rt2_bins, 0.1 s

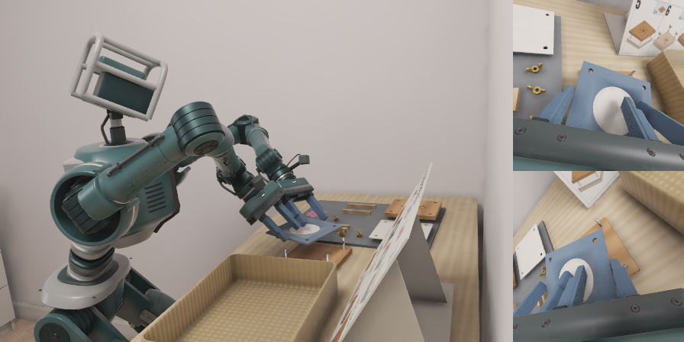R 451 -41 82, 66 -17 -73, -58 -73 -35, 38. L 506 33 86, 55 -53 -64, -60 -79 13, 72. Base. Camera 563 -1142 493, -16 96 -22, 99 14 -9

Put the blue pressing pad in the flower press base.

0 128 127 127 128 128 133 172 126 128 127 129 128 134 92 128 128 128
